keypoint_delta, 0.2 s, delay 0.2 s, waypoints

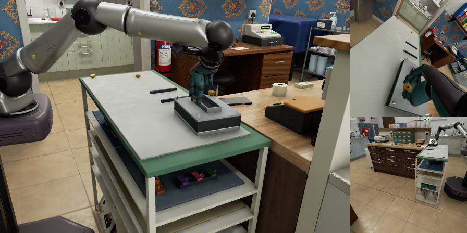R 74 316 880, 1 100 0, -21 0 98, 15, tips 15 31 124, 25 61 126, 6 63 125, -10 43 55, -22 42 51. Base. Camera 1294, 1 40 92, 100 -2 0

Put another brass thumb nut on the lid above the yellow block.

R511516462497499513501499484t502527489i497484494m500486494r500500500l501499500 B500500500
